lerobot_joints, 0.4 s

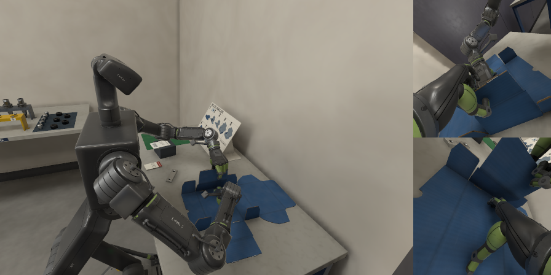R joints 46 30 -65 94 70 -57 -30, 436 -19 798, 1 2 -100, 18 98 2, 96, tips 15 -37 106, 21 130 107, 4 130 109, -13 130 105, -31 124 84. L joints 47 38 -50 97 98 -65 -51, 443 54 919, 0 -30 -96, 1 96 -30, 31, tips 17 -15 108, 16 -78 107, 6 -43 74, -10 -40 67, -22 -39 60. Torso joints 430. Base. Camera 96 -727 1569, 30 84 -45, 95 -31 5
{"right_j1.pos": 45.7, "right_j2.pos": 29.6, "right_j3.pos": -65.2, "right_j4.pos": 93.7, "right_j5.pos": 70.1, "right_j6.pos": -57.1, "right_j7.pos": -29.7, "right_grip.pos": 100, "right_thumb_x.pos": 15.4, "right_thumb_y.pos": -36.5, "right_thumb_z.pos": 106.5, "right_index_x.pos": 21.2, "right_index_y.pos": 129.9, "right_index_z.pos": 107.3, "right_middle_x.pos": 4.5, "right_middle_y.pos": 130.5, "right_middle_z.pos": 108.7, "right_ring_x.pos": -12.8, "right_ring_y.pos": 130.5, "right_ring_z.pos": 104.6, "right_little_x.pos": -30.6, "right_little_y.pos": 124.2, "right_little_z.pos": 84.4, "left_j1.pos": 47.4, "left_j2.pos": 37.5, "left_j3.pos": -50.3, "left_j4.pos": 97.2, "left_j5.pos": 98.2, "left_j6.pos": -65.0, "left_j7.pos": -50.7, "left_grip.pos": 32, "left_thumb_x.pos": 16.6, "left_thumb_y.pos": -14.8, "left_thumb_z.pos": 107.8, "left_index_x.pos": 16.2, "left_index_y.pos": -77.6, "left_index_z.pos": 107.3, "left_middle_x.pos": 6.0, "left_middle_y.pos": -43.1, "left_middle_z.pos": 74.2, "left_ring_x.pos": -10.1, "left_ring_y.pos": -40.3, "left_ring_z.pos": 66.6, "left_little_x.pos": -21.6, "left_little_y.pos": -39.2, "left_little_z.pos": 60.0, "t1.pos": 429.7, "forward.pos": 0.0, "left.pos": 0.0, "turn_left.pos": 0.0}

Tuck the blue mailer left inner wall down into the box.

{"right_j1.pos": 45.9, "right_j2.pos": 28.4, "right_j3.pos": -66.7, "right_j4.pos": 91.6, "right_j5.pos": 68.9, "right_j6.pos": -58.6, "right_j7.pos": -29.1, "right_grip.pos": 100, "right_thumb_x.pos": 15.4, "right_thumb_y.pos": -36.2, "right_thumb_z.pos": 107.2, "right_index_x.pos": 21.2, "right_index_y.pos": 129.8, "right_index_z.pos": 107.4, "right_middle_x.pos": 2.5, "right_middle_y.pos": 125.7, "right_middle_z.pos": 113.5, "right_ring_x.pos": -12.8, "right_ring_y.pos": 130.6, "right_ring_z.pos": 104.5, "right_little_x.pos": -30.9, "right_little_y.pos": 125.1, "right_little_z.pos": 83.1, "left_j1.pos": 49.2, "left_j2.pos": 44.5, "left_j3.pos": -45.2, "left_j4.pos": 103.6, "left_j5.pos": 103.9, "left_j6.pos": -69.0, "left_j7.pos": -47.1, "left_grip.pos": 27, "left_thumb_x.pos": 14.7, "left_thumb_y.pos": -19.4, "left_thumb_z.pos": 104.9, "left_index_x.pos": 15.4, "left_index_y.pos": -77.6, "left_index_z.pos": 107.9, "left_middle_x.pos": 6.0, "left_middle_y.pos": -42.7, "left_middle_z.pos": 74.0, "left_ring_x.pos": -10.1, "left_ring_y.pos": -39.3, "left_ring_z.pos": 64.6, "left_little_x.pos": -21.4, "left_little_y.pos": -39.2, "left_little_z.pos": 60.0, "t1.pos": 429.3, "forward.pos": 0.0, "left.pos": -0.1, "turn_left.pos": 0.0}
